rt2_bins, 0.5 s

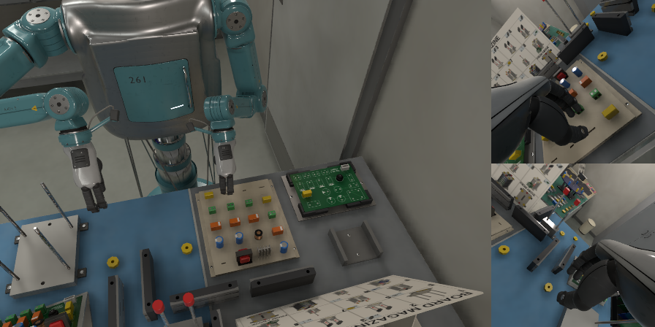R 445 -157 198, 0 0 -100, 100 0 0, 34, tips 15 23 124, 21 71 125, 4 71 125. L 368 144 56, 0 0 -100, -100 -1 0, 27, tips 15 -26 125, 24 -67 125, 7 -68 126. Base. Camera 1000 47 892, -63 16 -76, 23 97 1

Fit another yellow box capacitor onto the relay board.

0 128 128 128 128 128 128 166 128 128 128 128 128 128 128 128 128 126 95 102 128 128 128 184 128 128 128 128 128 128 128 128 128 128 128 128
